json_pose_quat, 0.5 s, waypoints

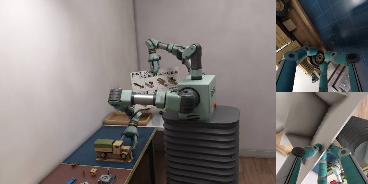R 446 -437 394, -17 20 -97, -63 73 26, 0, tips 0 -8 146, 5 5 146, -5 5 146. L 388 245 39, -10 74 -66, 9 -66 -75, 24, tips 0 15 142, 22 -7 145, -20 -6 145. Base. Camera -261 1431 704, 41 -88 -23, -91 -41 -8
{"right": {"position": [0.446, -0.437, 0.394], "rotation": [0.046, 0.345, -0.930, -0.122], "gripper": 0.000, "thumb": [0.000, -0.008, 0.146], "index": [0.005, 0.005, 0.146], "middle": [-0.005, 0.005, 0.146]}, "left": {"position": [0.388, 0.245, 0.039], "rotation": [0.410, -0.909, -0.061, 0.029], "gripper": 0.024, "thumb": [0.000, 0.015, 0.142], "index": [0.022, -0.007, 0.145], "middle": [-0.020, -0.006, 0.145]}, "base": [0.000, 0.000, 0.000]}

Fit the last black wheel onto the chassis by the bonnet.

{"right": {"position": [0.445, -0.437, 0.396], "gripper": 0.027, "thumb": [0.000, 0.015, 0.130], "index": [-0.022, -0.013, 0.121], "middle": [0.021, -0.012, 0.123]}, "left": {"position": [0.386, 0.257, 0.040], "gripper": 0.008, "thumb": [0.000, 0.014, 0.143], "index": [0.009, -0.005, 0.141], "middle": [-0.007, -0.004, 0.140]}}
